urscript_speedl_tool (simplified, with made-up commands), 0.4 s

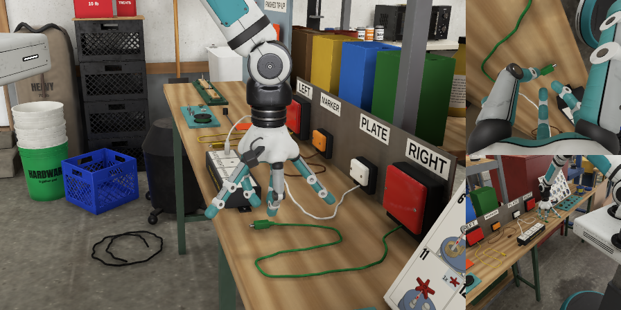R 61 364 765, 1 100 0, -27 1 96, 29, tips 0 -23 147, 113 -37 129, 14 18 146, -14 18 147, -107 -35 135. Base. Camera 413, 0 34 94, 100 0 0

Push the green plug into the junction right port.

speedl(in_tool([0.003, 0.001, 0.056, -0.02, 0.01, 0.19]), a=5)
rq_move(208)
set_thumb([0.000, 0.000, 0.000])
set_index([0.000, 0.000, 0.000])
set_middle([0.000, 0.000, 0.000])
set_ring([0.000, 0.000, 0.000])
set_little([0.000, 0.000, 0.000])
set_base([0.000, 0.000, 0.000])
